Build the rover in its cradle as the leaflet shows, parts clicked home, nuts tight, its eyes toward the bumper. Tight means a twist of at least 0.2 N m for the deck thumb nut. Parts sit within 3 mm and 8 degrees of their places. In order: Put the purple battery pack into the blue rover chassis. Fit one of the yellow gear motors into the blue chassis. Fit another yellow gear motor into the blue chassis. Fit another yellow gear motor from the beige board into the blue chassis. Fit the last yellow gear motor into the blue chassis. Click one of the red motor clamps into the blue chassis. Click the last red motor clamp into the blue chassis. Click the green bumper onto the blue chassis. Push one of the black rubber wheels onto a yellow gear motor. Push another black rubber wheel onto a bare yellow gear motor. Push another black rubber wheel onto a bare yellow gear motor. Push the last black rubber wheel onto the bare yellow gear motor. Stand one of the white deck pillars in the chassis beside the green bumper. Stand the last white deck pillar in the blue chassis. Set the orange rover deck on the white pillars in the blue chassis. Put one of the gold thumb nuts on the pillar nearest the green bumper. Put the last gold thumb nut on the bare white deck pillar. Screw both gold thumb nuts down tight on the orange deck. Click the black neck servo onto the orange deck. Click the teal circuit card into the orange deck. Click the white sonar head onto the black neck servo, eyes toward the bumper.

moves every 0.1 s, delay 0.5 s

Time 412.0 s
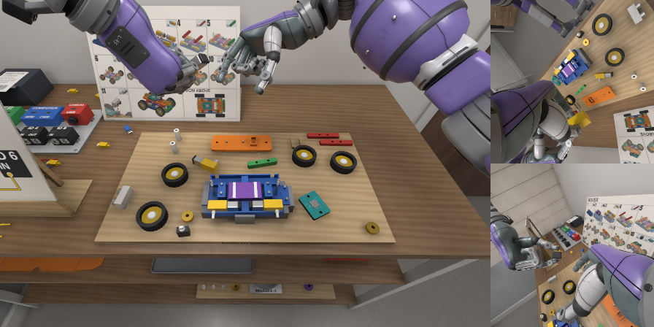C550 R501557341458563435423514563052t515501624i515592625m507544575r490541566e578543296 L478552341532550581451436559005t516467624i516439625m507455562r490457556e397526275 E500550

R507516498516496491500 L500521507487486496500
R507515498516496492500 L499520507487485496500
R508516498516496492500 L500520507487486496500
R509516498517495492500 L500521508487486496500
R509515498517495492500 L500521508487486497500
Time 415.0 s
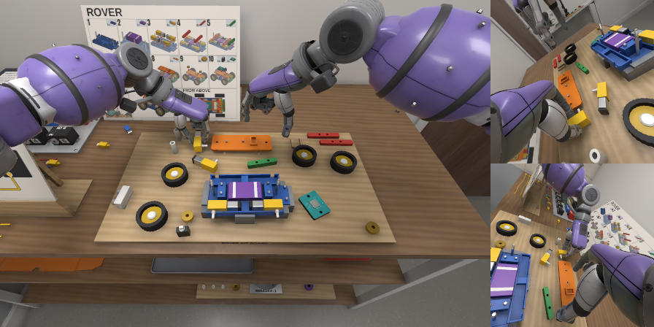C551 R514579341500600500414500550052t515501624i515592625m507544575r490541566e594544287 L472606357500600500400500490005t516467624i516439625m507455562r490457556e419545291 E500550

L490493490500480500500
L487495490500480499500
L484497489500480499500
L483498490500480500500
L482498490500480500500
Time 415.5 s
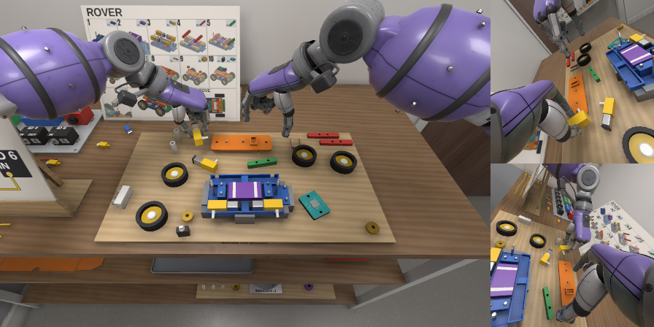C551 R514579341500600500414500550052t515501624i515592625m507544575r490541566e594544287 L472596354500600500406500467005t516467624i516439625m507455562r490457556e410539286 E500550

L482498490500480500500
L482500490500480500500e486494484
L482501491500480500500e488494486
L483503493500480500500
L482506494500480500500
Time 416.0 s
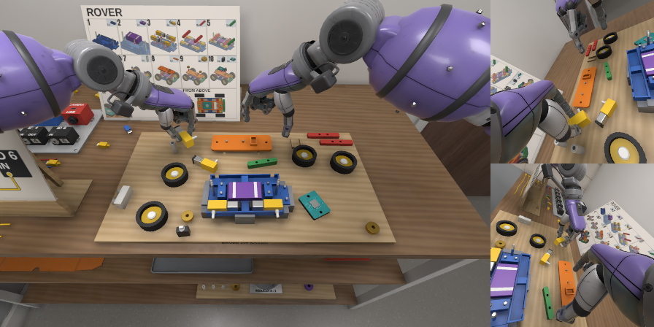C550 R514579341500600500414500550052t515501624i515592625m507544575r490541566e594544287 L465594348500600501426500433005t516467624i516439625m507455562r490457556e398534276 E500550

L483508495500480500500
L483510495500480500500
L483510496500480500500
L483511496500480500500
L483511496500480500500
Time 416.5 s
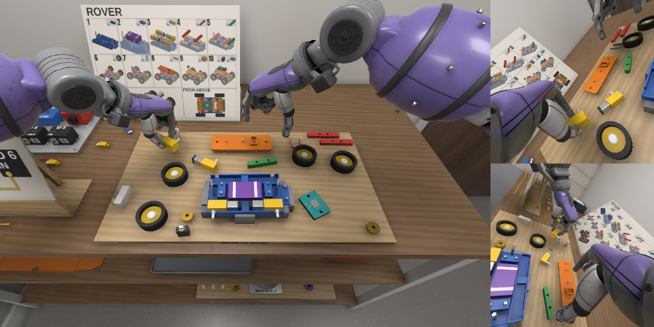C551 R514579341500600500414500550052t515501624i515592625m507544575r490541566e594544287 L455594343500600501454501411005t516467624i516439625m507455562r490457556e392532268 E500550

L484511496500481500500
L487513497500485500500
L492515498500490500500
L496511499500495500500e502501502
hold
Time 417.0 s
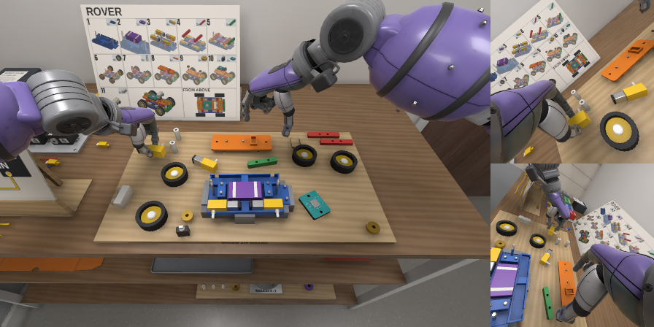C551 R514579341500600500414500550052t515501624i515592625m507544575r490541566e594544287 L446599341500600501489501401005t516467624i516439625m507455562r490457556e389535265 E500550

L500500500
hold
hold
hold
L500501500
